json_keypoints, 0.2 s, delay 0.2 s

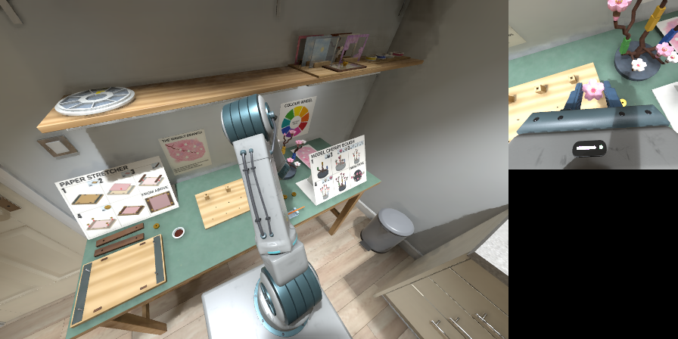R 568 -205 183, 70 -13 -71, -19 -98 -1, 39. Camera -1 116 812, 66 -29 -69, -41 -91 0
{"arm": {"points": [484.4, -190.1, 268.3, 573.4, -176.3, 183.8, 562.5, -234.0, 183.2]}}

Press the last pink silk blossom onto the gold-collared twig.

{"arm": {"points": [534.1, -251.2, 334.9, 622.2, -258.7, 250.2, 604.4, -304.0, 249.7]}}
